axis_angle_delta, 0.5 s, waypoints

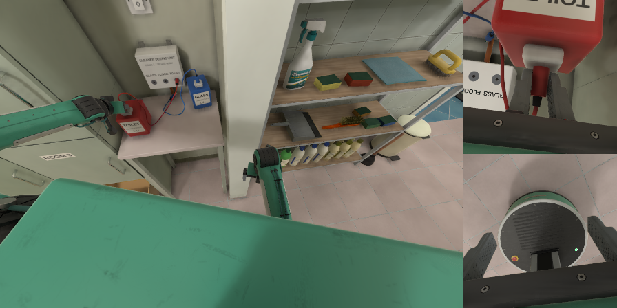R 418 -56 880, 0 0 -100, 0 -100 0, 110. L 595 606 1051, 74 19 -65, -25 97 0, 19. Base. Camera 116 11 1576, 52 9 -85, 18 -98 0

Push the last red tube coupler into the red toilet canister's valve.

right position: 0.1 0.1 0.0; rotation: -0.46 0.89 0.02 0.2
left position: 0.0 0.2 -1.7; rotation: -0.28 0.96 -0.04 0.9; gripper: 0.0
base: 0.0 0.0 0.0
